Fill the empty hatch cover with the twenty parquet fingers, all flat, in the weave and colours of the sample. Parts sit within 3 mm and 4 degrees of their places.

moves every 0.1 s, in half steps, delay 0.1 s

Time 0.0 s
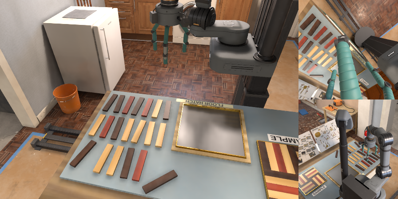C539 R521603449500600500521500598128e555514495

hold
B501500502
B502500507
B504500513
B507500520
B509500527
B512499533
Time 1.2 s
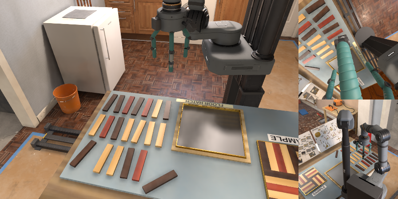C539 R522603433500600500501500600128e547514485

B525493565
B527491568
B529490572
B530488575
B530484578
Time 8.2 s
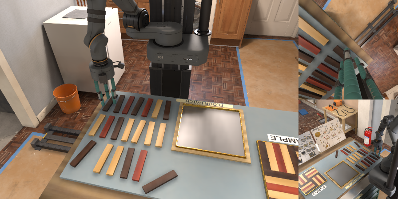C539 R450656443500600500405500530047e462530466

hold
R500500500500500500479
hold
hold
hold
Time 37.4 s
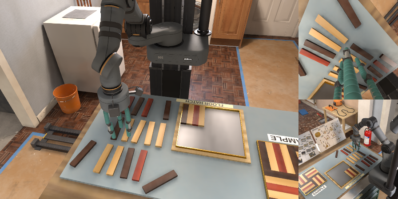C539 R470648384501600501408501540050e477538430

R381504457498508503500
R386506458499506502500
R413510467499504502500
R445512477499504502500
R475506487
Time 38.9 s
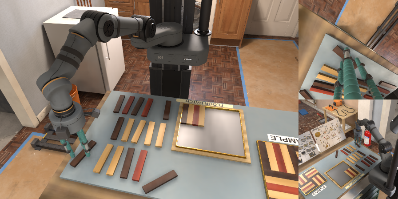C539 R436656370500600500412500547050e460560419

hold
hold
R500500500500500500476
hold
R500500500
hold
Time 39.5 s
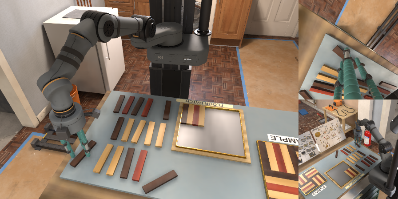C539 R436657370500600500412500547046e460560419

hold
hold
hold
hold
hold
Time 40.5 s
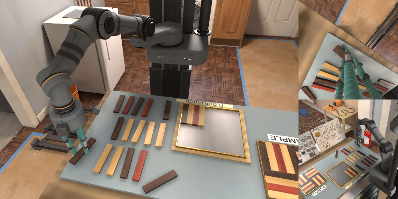C539 R438652370500600500411500545035e461558420

R588480502502456501500e548460508
R610486503501446498500
R619492504501442498500
R619498504501442498500
R619502504501444498500
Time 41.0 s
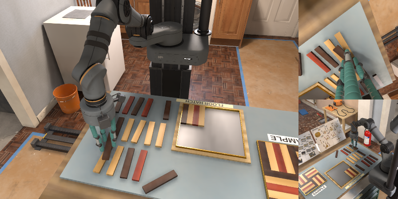C539 R465648371499600499400499500035e474547423

R620500502501442498500
R620500502501442498500
R620500502501442498500
R617500503500442500500
R617500503500442500500
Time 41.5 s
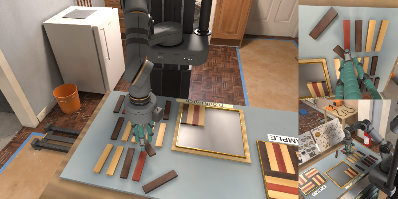C539 R498648373500600499415499447035e493542422

R619500504503444499500e568504493
R619502504503444499500e568510493
R618504501501442498500
R613506502499444497500
R587510501498454499500
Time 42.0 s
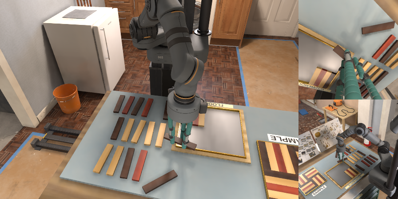C539 R531649374499600500457500410035e512542420

R557514502500464500500
R526508501501482498500
hold
R498500499498500499500
hold
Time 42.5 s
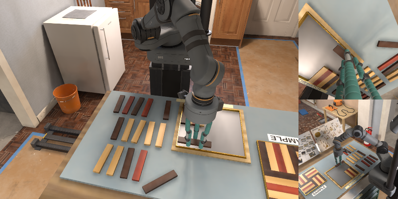C539 R542651374500600500477500403035e521544419

hold
R500510500
R503520499
R503518499
R498510499
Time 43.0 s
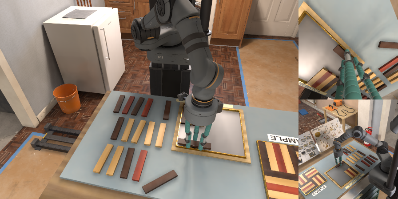C539 R542653374500600500477500403035e521545418

R492504497
R487502494
hold
hold
R497500498
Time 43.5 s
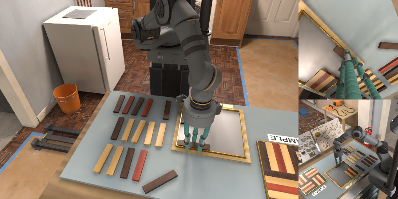C539 R541654374500600500477500403035e521546417

R498502499502500501511
hold
hold
hold
R500498500
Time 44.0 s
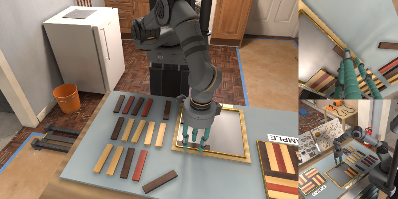C539 R541655374500600501477501403047e521546417

R498484499
R491472499500502500500
R471472497498514499500
R447478495500530500500
R420484493500544500500
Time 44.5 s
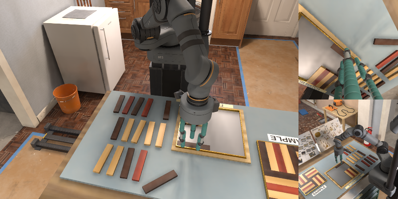C539 R536649373500600500470500405047e518544419

R399492491500554500500
R390496490500558500500
R390498490500558500500
R390498490499560502500
R391500488501560503500e439512504
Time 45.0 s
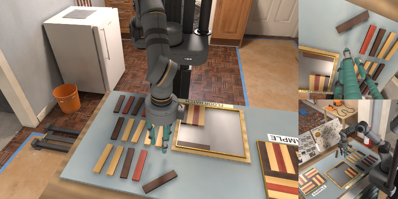C539 R508648370500600500426500433047e502542419

R391500488502558501500
R390500490500558500500
R390500490499558502500
R392500491499558502500
R393502490499558502500
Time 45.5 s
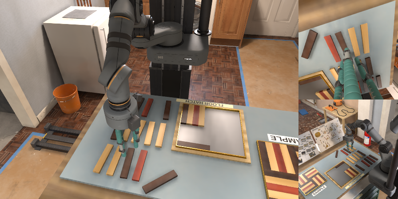C539 R478647367500600501401500484047e485546419

R396506489499556502500
R419510491499548502500
R448510494499536502500
R478506497499518502500
hold
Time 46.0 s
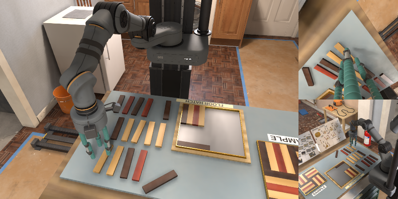C539 R456649365500600500404500528047e472553417

hold
R500516500
R502534501
R502534501
R501524498
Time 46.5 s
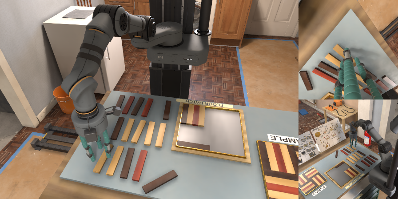C539 R456654365500600500404500528047e472554416

R501512498
R501504498
hold
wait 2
R500500500500500500479
hold
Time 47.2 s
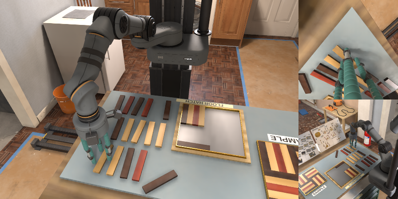C539 R456656365500600500404500528047e472556415

hold
hold
hold
hold
hold
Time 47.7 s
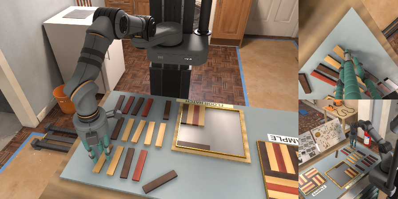C539 R456656365500600500404500528036e472556415

hold
hold
hold
R502482501
R509466501500498500500
R530464506500486500500
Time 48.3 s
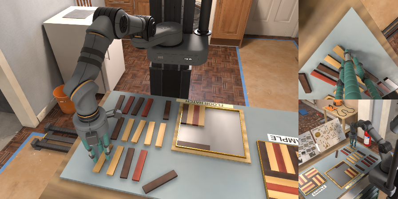C539 R456655365500600500404500528035e472555416

R555472509502470501500
R581480512502456501500
R604486518501446498500e551468518
R612492521501442498500e555474516
R612498521501442498500e557480512
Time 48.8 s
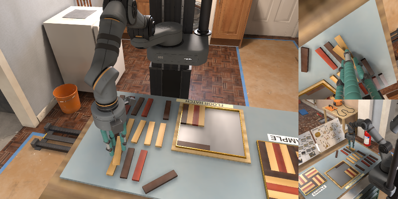C539 R474648368499600500400499496035e482546420

R611502518501442498500
R611502518503440499500
R613500519503440499500
R613500519500442500500
R613500519501442498500
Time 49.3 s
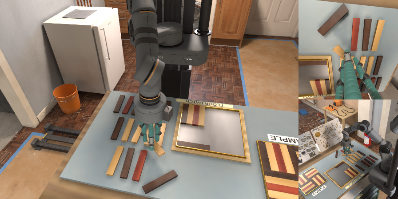C539 R505648373499600500418499442035e499541422

R611500518501442498500
R611504518501442498500
R607508518501444498500
R582512515500452500500
R552512509500466500500
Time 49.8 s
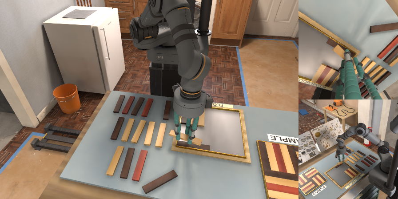C539 R536649379499600500462500408035e517540423

R524508504501482498500
hold
R500500500
hold
R500502500
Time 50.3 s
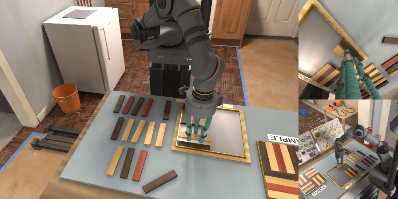C539 R543651380500600500478500403035e522541422

R500510500
R498520499
R498518499
R498512499
R493506495
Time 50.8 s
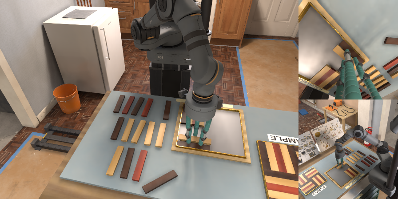C539 R543654380500600500477500403035e522543421

R488502492
hold
R495500497
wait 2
R497500498
R498502499497500501511
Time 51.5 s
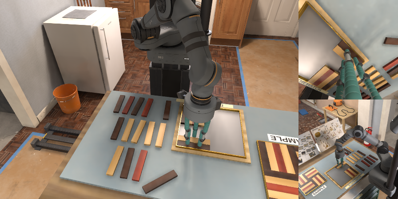C539 R542654380500600501477501403035e522543420

hold
R498500499500500500500
R500500500
R500498500
R498486503
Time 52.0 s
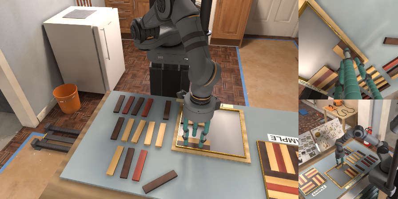C539 R542655379500600500477500403047e521543420

R494472508500502500500
R484472520500516500500e480478530
R468480536500534500500e471478536
R450486558500550500500e462472544
R437490573500562500500e454466556
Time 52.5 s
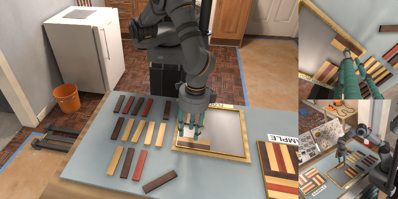C539 R536649386500600500460500408047e517539426

R430494581500568500500
R429498582502568501500
R431498579503568499500
R431500579503568499500
R430500581500568500500
